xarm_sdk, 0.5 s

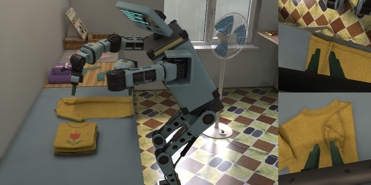R 652 29 93, 21 0 -98, 1 -100 0, 24. L 305 15 81, 1 -33 -94, 2 94 -33, 22. Base. Camera 355 1797 853, -6 -92 -40, -100 6 0
right.set_servo_cartesian([652.2, 29.4, 93.2, 179.9, -11.9, 0.4])
right.set_gripper_position(188)
left.set_servo_cartesian([304.6, 14.7, 81.1, -160.5, 0.8, 179.1])
left.set_gripper_position(172)
base.move(0.0, 0.0, 0.0)

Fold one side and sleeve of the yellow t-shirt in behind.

right.set_servo_cartesian([651.7, 15.5, 88.6, 180.9, -9.6, 0.2])
right.set_gripper_position(211)
left.set_servo_cartesian([321.1, 62.8, 103.1, -164.4, 0.7, 179.1])
left.set_gripper_position(195)
